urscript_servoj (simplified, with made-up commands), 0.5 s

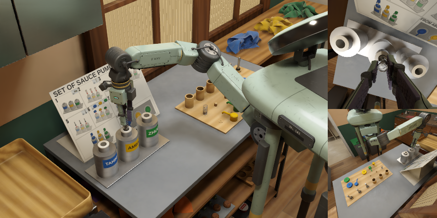R joints -7 117 -79 82 -64 103 58, 535 423 189, 0 0 -100, 61 -79 0, 18. Torso joints 609. Base. Camera -486 831 1042, 70 -39 -60, -50 -86 -3
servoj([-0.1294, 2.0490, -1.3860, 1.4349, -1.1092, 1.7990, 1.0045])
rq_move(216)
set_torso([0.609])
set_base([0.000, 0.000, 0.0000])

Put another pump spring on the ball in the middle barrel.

servoj([-0.1264, 2.0346, -1.3973, 1.4573, -1.1190, 1.7787, 1.0138])
rq_move(224)
